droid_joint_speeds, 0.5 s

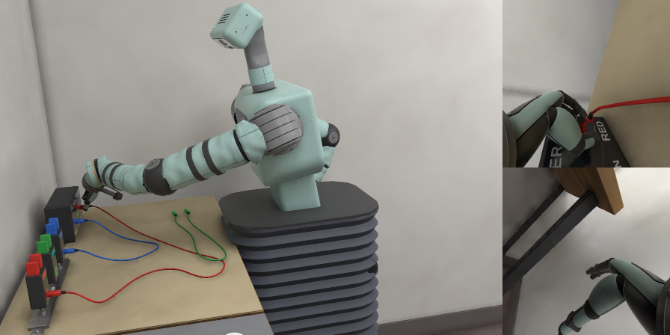R joints -55 19 -23 106 -85 -57 150, 64 -337 622, 32 -27 -91, 70 -58 41, 81, tips 13 -10 103, 18 89 104, 3 90 105. L joints 80 -1 -59 47 73 -39 -33, 593 -218 846, 51 -14 -85, 2 99 -15, 1, tips 17 -29 91, 15 -48 93, 6 -37 53. Torso joints 204. Base. Camera 346 1390 1358, -17 -95 -26, -98 19 -5

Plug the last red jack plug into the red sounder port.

[0.00, 0.00, 0.00, 0.00, 0.00, 0.00, 0.00, 0.00, 0.000, 0.000, 0.000, 0.000, 0.000, 0.000, 0.000, 0.000, 0.000, 0.00, 0.00, 0.00, -0.01, 0.00, 0.00, 0.00, 0.93, -0.002, 0.038, 0.020, -0.008, -0.041, 0.025, 0.000, 0.000, 0.000, 0.000, 0.000, 0.000, 0.000]
